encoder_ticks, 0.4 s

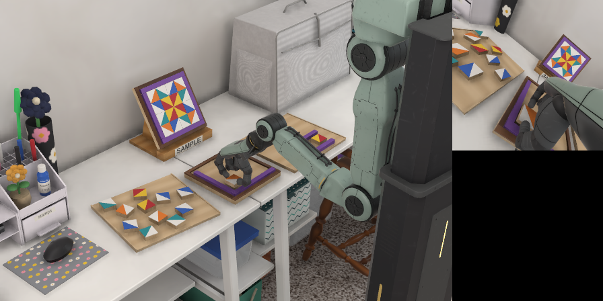R joints -6 -8 117 1 -72 -3, 512 69 44, 0 0 -100, 99 15 0, 20, tips 23 29 129, 23 82 131, 8 54 76, -13 52 67. Torso joints 624. Base. Camera -896 1241 1283, 66 -54 -53, -63 -78 1
1981,1955,3378,2065,1231,2018,20,23,29,129,23,82,131,8,54,76,-13,52,67,624,0,0,2048

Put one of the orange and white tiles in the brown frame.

1988,1956,3368,2075,1240,2002,5,23,33,128,24,77,129,8,55,76,-13,51,68,624,0,0,2048
